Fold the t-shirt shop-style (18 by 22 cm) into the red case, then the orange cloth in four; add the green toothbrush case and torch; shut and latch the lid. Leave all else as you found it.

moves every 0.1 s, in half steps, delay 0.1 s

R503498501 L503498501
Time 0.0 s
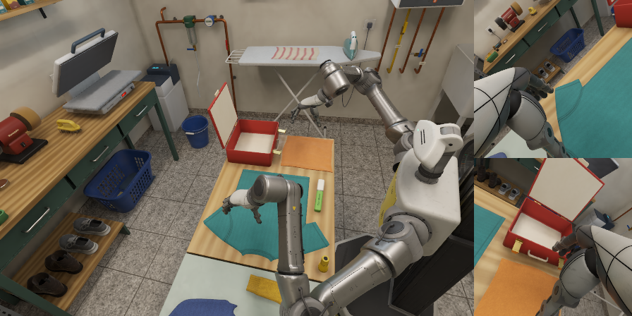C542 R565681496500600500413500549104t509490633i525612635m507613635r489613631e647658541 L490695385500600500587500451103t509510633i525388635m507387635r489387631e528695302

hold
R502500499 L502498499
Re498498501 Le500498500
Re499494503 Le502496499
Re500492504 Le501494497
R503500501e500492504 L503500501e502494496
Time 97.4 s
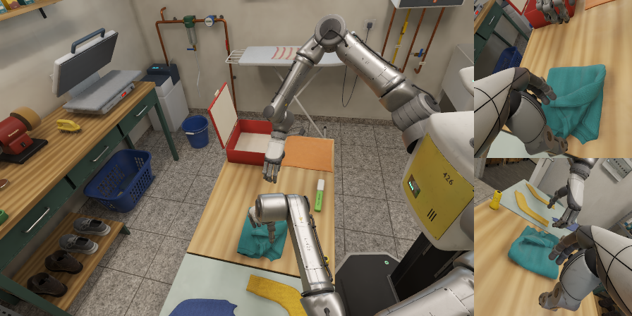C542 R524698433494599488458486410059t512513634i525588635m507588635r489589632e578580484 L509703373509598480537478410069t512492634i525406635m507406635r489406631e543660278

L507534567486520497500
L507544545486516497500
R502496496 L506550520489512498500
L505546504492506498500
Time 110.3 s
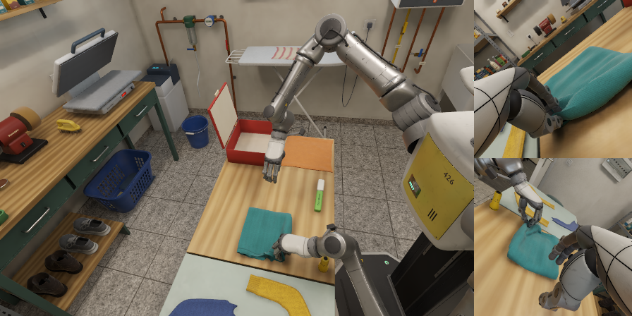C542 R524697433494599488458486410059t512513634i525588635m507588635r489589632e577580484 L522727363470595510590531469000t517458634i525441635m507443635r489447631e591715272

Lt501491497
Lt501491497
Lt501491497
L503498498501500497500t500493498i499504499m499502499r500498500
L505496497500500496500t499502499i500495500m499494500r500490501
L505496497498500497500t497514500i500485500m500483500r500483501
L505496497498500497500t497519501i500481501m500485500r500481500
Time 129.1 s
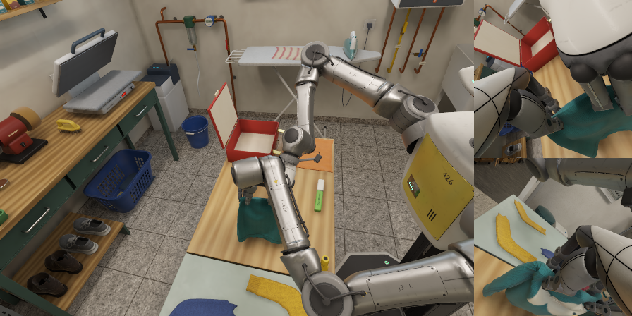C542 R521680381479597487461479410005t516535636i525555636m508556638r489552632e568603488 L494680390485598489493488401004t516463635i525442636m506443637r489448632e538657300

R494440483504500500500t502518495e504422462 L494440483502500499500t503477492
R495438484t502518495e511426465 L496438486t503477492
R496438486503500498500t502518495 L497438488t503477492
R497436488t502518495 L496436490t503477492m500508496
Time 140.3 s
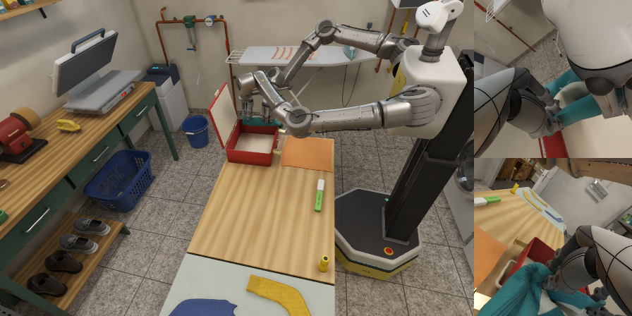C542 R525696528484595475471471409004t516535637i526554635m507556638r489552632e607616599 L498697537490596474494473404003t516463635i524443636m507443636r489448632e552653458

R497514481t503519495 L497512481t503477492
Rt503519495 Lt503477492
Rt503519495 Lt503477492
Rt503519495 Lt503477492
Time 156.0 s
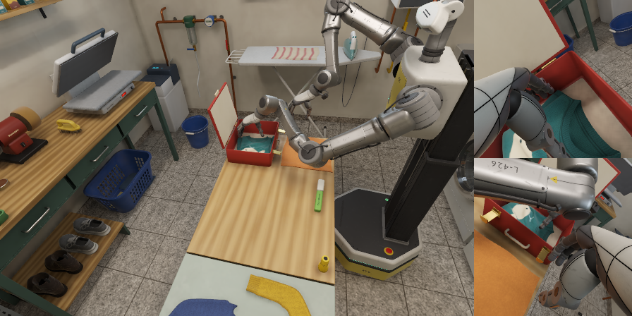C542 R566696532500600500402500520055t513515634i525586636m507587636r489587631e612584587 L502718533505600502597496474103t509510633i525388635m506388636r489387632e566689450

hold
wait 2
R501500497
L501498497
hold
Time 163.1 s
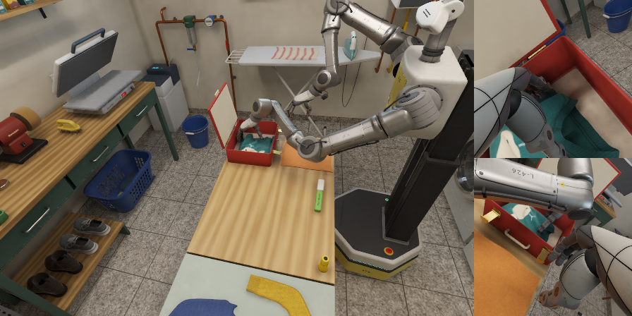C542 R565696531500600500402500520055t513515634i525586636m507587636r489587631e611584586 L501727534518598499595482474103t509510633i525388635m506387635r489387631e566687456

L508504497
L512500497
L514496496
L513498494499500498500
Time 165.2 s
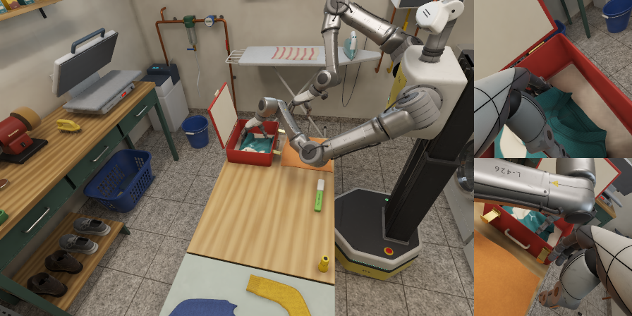C542 R565696531500600500402500520055t513515634i525586636m507587636r489587631e612584586 L507723532516599499595484474103t509510633i525388635m506387635r489386631e568690451

L504456491499500513500
L505464490498500511500
L505474490498500508500
hold
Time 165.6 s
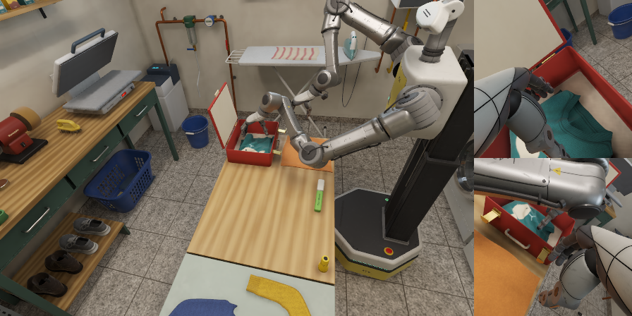C542 R565696531500600500402500520055t513515634i525586636m507587636r489587631e612584586 L507714530508600498596492475103t509510633i525388635m506387635r489386631e567689449

hold
hold
hold
R502494499 L502492499
R502482499e500482496 L502480499e497478499
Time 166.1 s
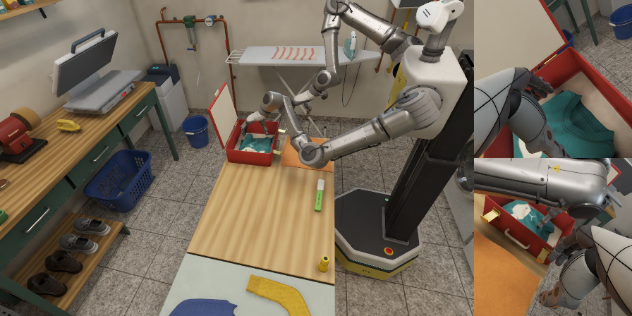C542 R565696531500600500402500520055t513515634i525586636m507587636r489587631e612584586 L507714530507600498596493475103t509510633i525388635m506387635r489386631e567690448

R502464499e500464496 L502462499e497462499
R503450498e502454499 L503448501e497452502
R504448500e504454502 L504448500e498454504
R503452501e501456502 L502452499e499456503
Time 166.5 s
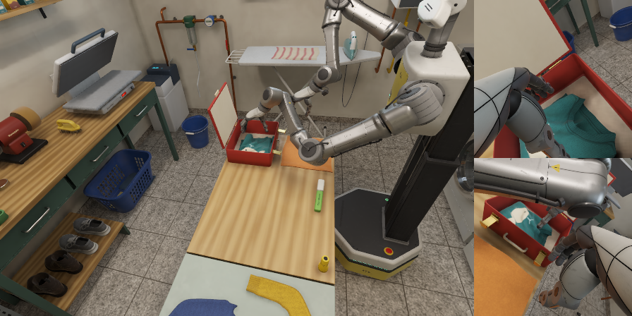C542 R565690531500600500402500520055t513515634i525586636m507587636r489587631e612577586 L507707530507600498596493475103t509510633i525388635m506387635r489386631e566683448

R500456500e498460501 L502456499e499456503
R502466499e494468502 L502466499e501460502
R502480499e491484501 L502480499e503472501
hold
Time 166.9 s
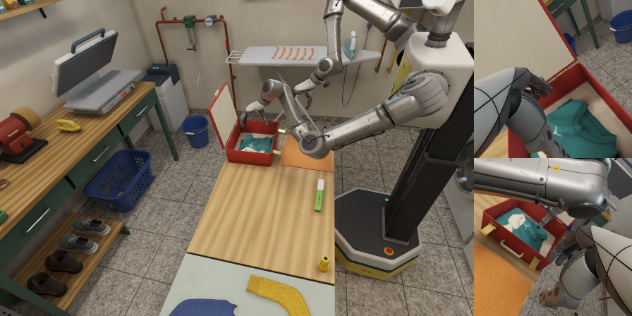C542 R565680531500600500402500520055t513515634i525586636m507587636r489587631e612568586 L507698530507600498596493475103t509510633i525388635m506387635r489386631e566674448

hold
hold
hold
hold
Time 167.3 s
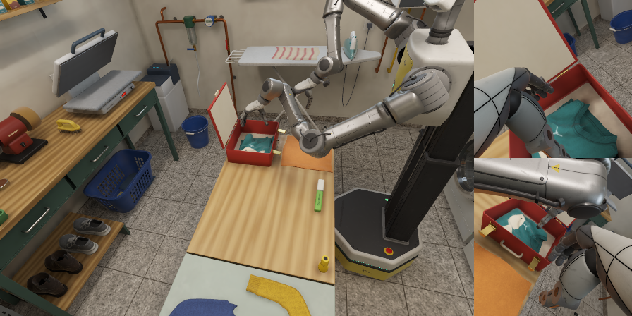C542 R565680531500600500402500520055t513515634i525586636m507587636r489587631e611567586 L507698530507600498596493475103t509510633i525388635m506387635r489386631e566673448

B493500502
B479501506
B463502511
B453503513
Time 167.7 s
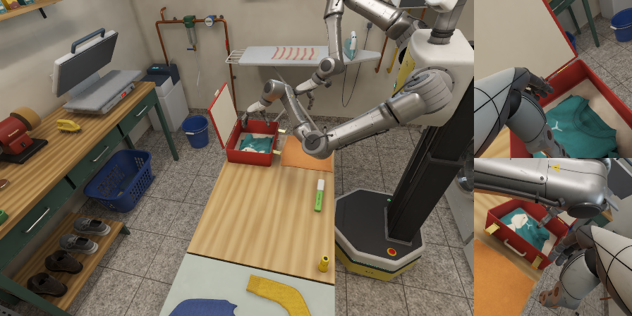C542 R569681529501600500402501519055t513515634i525586636m507587636r489587631e614567584 L511699526507600498597492476103t509510633i525388635m506387635r489386631e570673446

B449503514
B453503513
B465502511
B482501506
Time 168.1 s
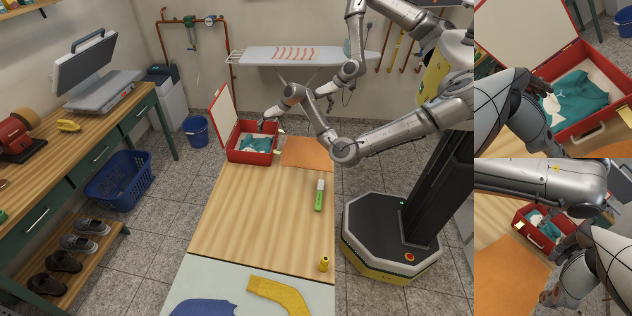C542 R588679514499600501401499515055t513515634i525586636m507587636r489587631e629567573 L530696509506600499598493479103t509510633i525388635m506387635r489386631e590673433

hold
R494504506
hold
hold
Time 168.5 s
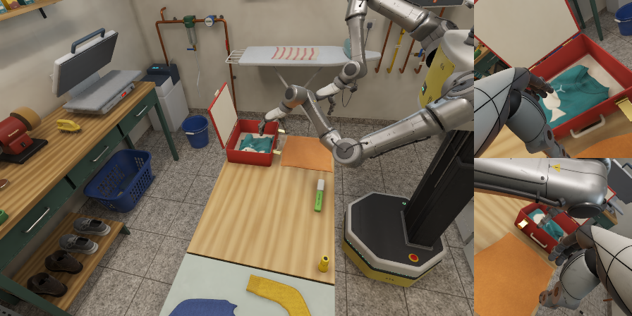C542 R588681514500600500401500515055t513515634i525586636m507587636r489587631e632567570 L530698508507600498598492480103t509510633i525388635m506387635r489386631e594673430

hold
hold
hold
hold
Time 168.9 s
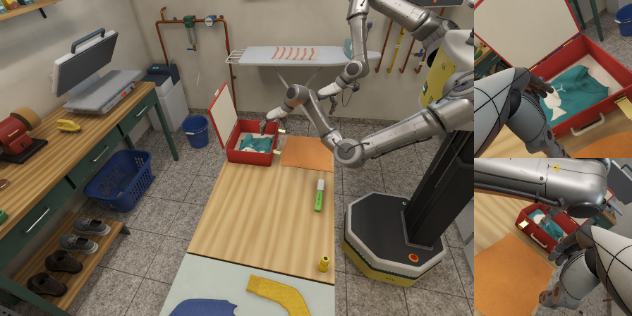C542 R589680513500600500401500515055t513515634i525586636m507587636r489587631e632567570 L531697508507600498598493480103t509510633i525388635m506387635r489386631e594673430

hold
hold
R502506503 L516496488501502502500t501494501i500505501m500503500r500503500
R498516511498502501500e494534525 L528498477501504502500t501491501i500509501m500507500r500507500
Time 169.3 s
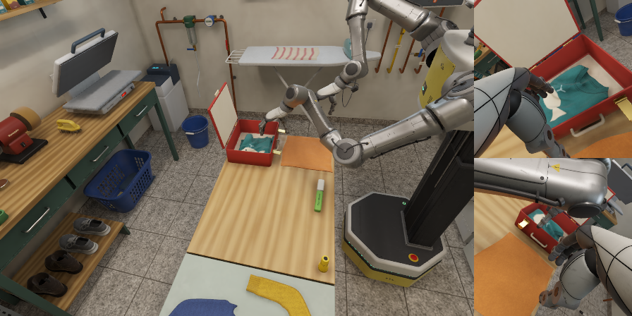C542 R589680513500600500401500514055t513515634i525586636m507587636r489587631e632567570 L531697508507600498598493480103t509510633i525388635m506387635r489386631e594673430

R492530517e492558543 L541502464503506501500t502489501i500511501m500509501r500510500
R488538522497504502500 L550500459504506502500t502490500i500511500m500510500r500510500
R489544524 L555500456504508502500t502490500i500510500m500510500r500510500
R491544520498502504500e493562530 L554500459504508502500t502490500i500510500m500511500r500510500
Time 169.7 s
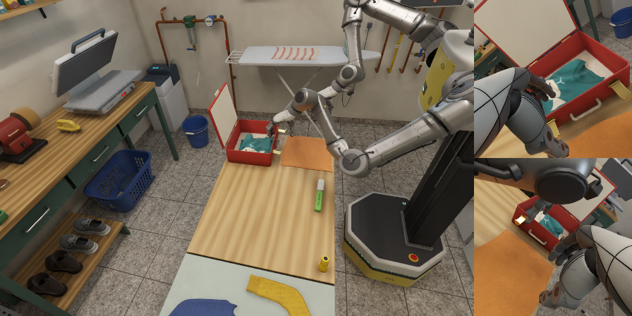C542 R586687517499600499401500517055t513515634i525586636m507587636r489587631e630576577 L540698501504600501597496476079t511496634i525402636m506398635r489398631e598678421

R493544519498504504500e497572540 L554502461504508502500t501495500i500510500m500511500r500511500
R490544518497504502500e498568534 L551504465501508502500t501496500i500504500m500506500r500506500
R489544516 L551510468501508502500t501496500i500503500m500505500r500505500
R490546514498502501500 L550518471503506501500m500504500r500503500
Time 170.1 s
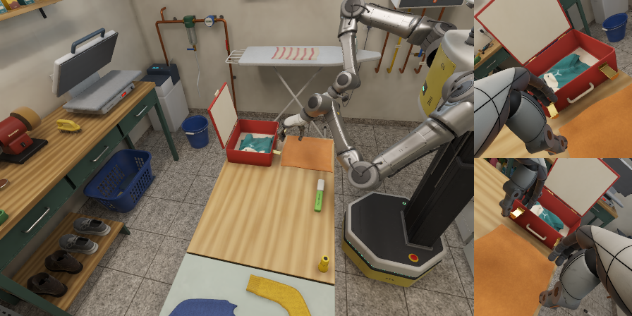C542 R584697521498600497402499519055t513515634i525586636m507587636r489587631e629589583 L551698493502600503595499470061t512488634i525412636m506410635r489409631e604684410

R490546514497502502500 L553528471503506501500t500497500i500503500m500501500
R489548512e501560521 L554540473503506501500t500500501i500501500m500501500
R491548513497502502500e506570525 L551550475503506501500t500497500i500502500m500502500
R492550510 L544558479503506501500t500499500i500499500m500501500
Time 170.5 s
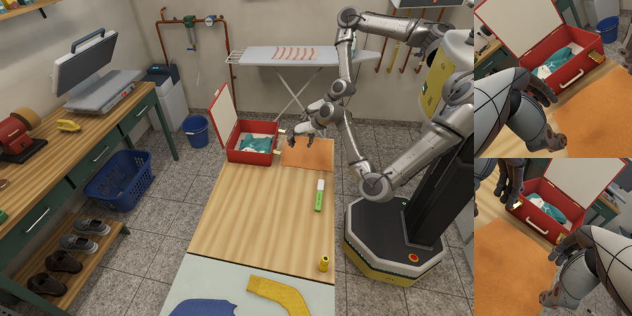C542 R581707524498600496402498520055t513515634i525586636m507587636r489587631e629600587 L562706487501600505594501466056t513486634i525414636m506412635r489412631e613690401

R494552509 L531560485503504501500
R498554504498500501500 L518560491503504501500t500501500e533514474
R499558503 L508562495e526512481
R501558502 L503560498e522512491
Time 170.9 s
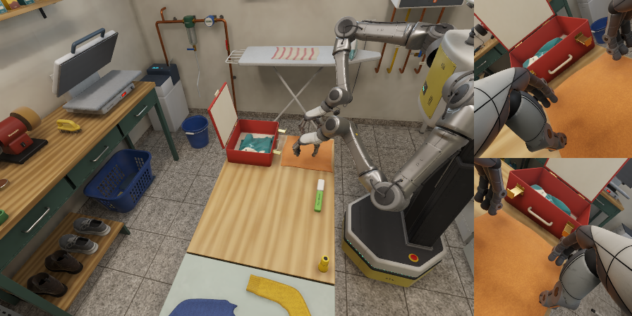C542 R580719525497600494402498520055t513515634i525586636m507587636r489587631e629613589 L567718484500600507593502463055t513485634i525413636m506413635r489412631e622695394

R502550499 L503550501
R503536501 L503536501
R504524500 L503524498
R503516498 L502514499
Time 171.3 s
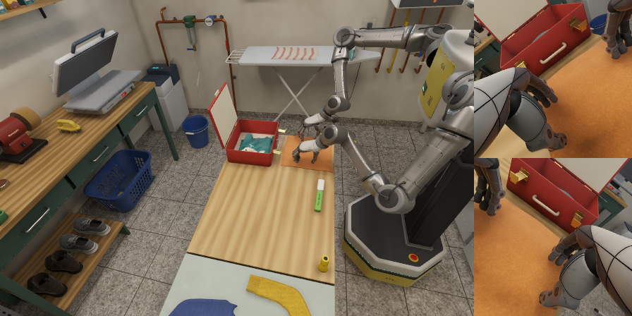C542 R579728525497600494402498520055t513515634i525586636m507587636r489587631e629622588 L567728484501600507593502462055t513485634i525413636m506413635r489412631e626698393

R502510499e497508495 L502512499
R500508500e498504497 L503510501
Re499504498 L503506501
R503502501
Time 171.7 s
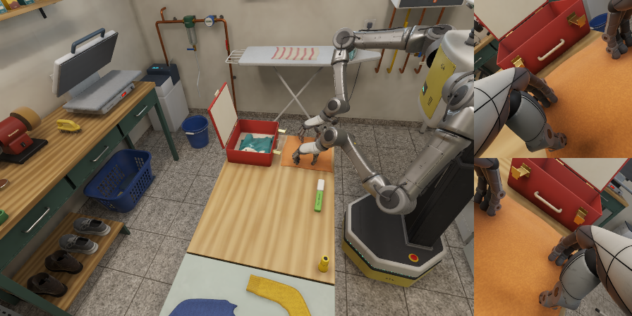C542 R580731525497600494402498520056t513515634i525586636m507586635r489587631e629625587 L567731484501600507593502463055t513485634i525413636m506413635r489412631e628699392

hold
hold
Rt501503500i500498500m500498500r500498500 Lt500498500i500502500m500502500r500502500
Rt501507500i500494500m500495500r500495500 Lt501495500i500505500m500505500r500505500
Rt501506500 Li500505500
